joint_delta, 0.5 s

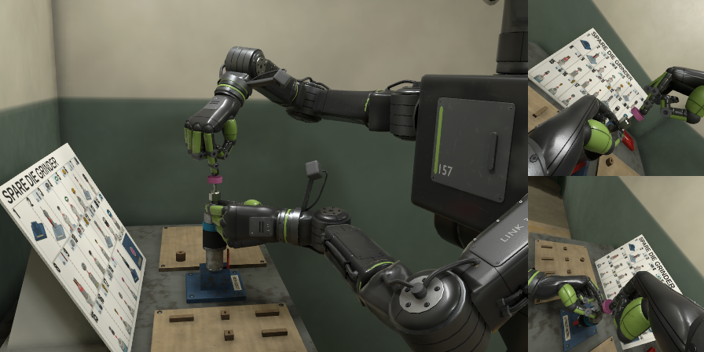R joints 87 75 -69 118 92 -68 10, 436 -265 237, 2 2 -100, 82 57 3, 0, tips 21 44 80, 17 46 124, 6 44 74, -10 41 66, -23 38 60. L joints 51 -2 -89 96 145 59 -8, 430 -260 168, 28 -96 -2, -96 -28 -1, 0, tips 17 -40 122, 16 -63 125, 7 -46 62, -10 -43 56, -22 -42 51. Torso joints 443. Base. Camera 651 616 415, -33 -92 -20, -94 33 2

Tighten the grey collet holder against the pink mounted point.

R482502484503486510496500t501500500i496527504m500500501r500500500l500500500 L541542488504536387529501t505464478i511551464m500500500r500501500l500500500 B500500500
